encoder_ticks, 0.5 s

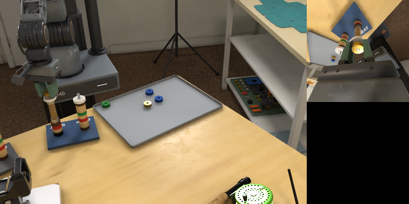R joints 15 7 120 0 54 -160, 412 -91 184, 0 0 -100, -57 -82 0, 27. Torso joints 412. Base. Camera 1396 -92 729, -79 28 -55, 36 93 -4
2215,2124,3412,2050,2658,229,27,412,0,0,2048

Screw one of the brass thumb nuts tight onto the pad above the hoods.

2217,2125,3411,2051,2656,917,21,412,0,0,2048
